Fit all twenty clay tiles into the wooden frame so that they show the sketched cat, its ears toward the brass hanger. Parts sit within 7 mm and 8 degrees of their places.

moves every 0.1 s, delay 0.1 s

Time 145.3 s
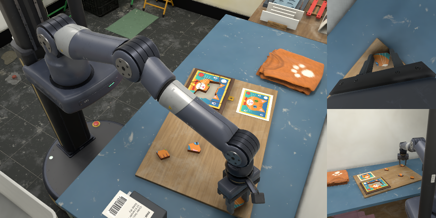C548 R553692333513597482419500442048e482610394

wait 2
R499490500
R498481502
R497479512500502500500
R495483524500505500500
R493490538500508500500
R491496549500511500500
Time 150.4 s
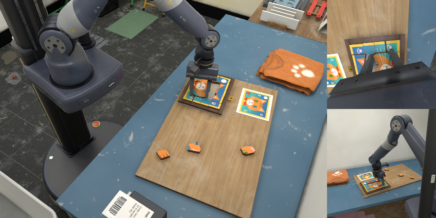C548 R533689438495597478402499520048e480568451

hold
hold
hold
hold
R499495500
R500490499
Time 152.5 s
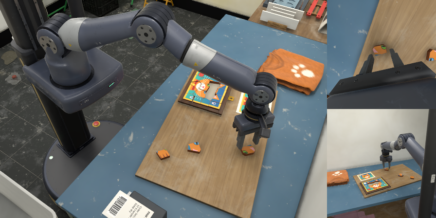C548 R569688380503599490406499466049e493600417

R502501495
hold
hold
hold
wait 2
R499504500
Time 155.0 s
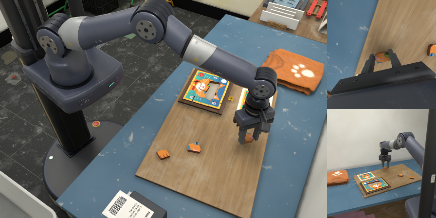C548 R568685386503599489404499471041e492595420

R486499549500511500500
R486498548500511500500
R485499549501511501500
R485499549501511501500
R486499550500511500500
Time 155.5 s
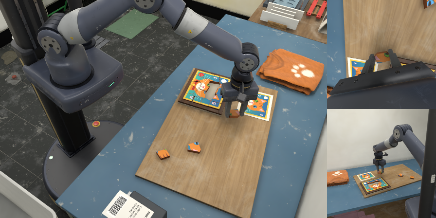C548 R561685413500599489400499491041e489582434

R486498549500511500500
R485499549501511500500
R486499549501511500500
R486499548500511500500
R488503539500509500500
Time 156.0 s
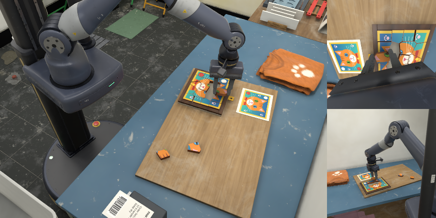C548 R553685440498599489401500513041e486576448

R492506528501506500500
R495505514501503500500
R498501504
hold
hold
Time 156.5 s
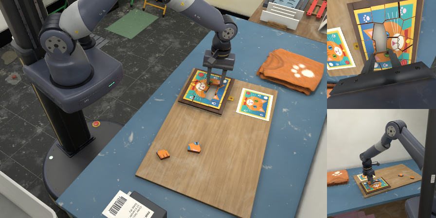C548 R550687453497599489403499523041e486575455

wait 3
R499500499
R499502499
R499504499
R499505500
R499504500
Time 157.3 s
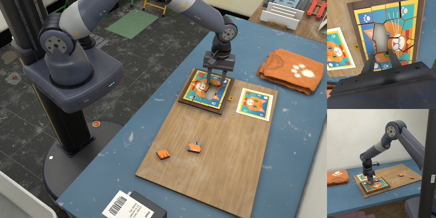C548 R550688452497599489403499522041e486576455

R499503501
hold
hold
hold
R499499499500500500510
R499499499500500500504
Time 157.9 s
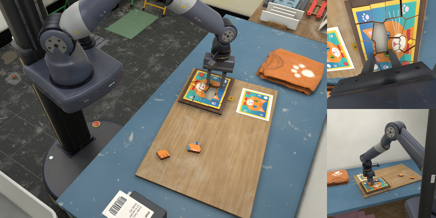C548 R550689453497599489403499522041e487576455

hold
hold
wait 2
R499494500
R498490499500500500495
R492491491500497500500
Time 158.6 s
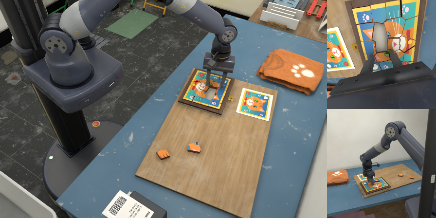C548 R550689453497599489403499522045e487576455

R486495481501494500500
R478497469501492499500
R472499460501489499500
R470499457502488500500
R470499457502488500500
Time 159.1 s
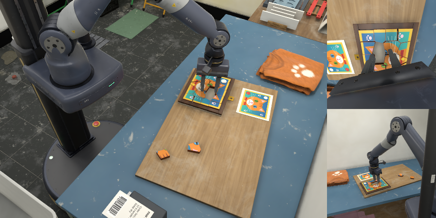C548 R541686440499600491400500510040e481569448

R470499457501487500500
R470499457501487500500
R469499456501488501500
R469499456501488501500
R470500457501487500500
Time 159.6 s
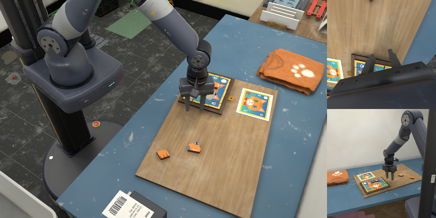C548 R527686419500600494401500488040e473563434

R469499457501487500500
R470499457501488501500
R470500457501488501500
R470500458501487501500
R471500459501488501500
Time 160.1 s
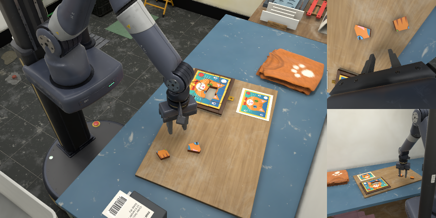C548 R511686395501600497406500465040e464561420

R476505466501490501500
R483509476500493501500
R491507488
R497502497500499500500
hold
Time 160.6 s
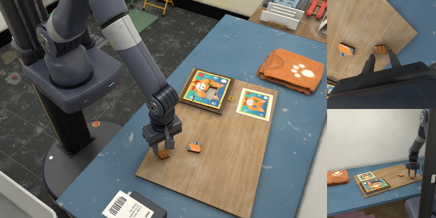C548 R499689377500600500414499449040e460563410

hold
R499503500
R499507500
R499507500
R499505500
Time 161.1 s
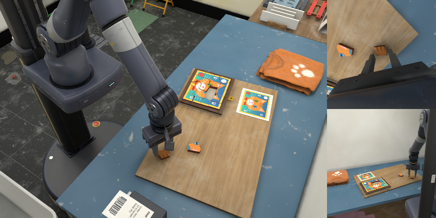C548 R498691377500600500414500449040e461564409

hold
hold
R499500500500500500488
hold
hold
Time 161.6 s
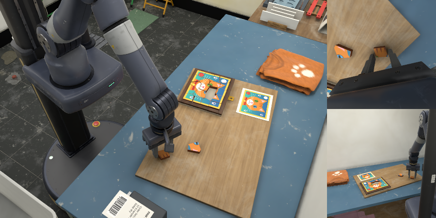C548 R498692377499600500414500449040e462565409

hold
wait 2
R499490501
R501481502500499500500
R506480510500497500500
R513485521500494500500
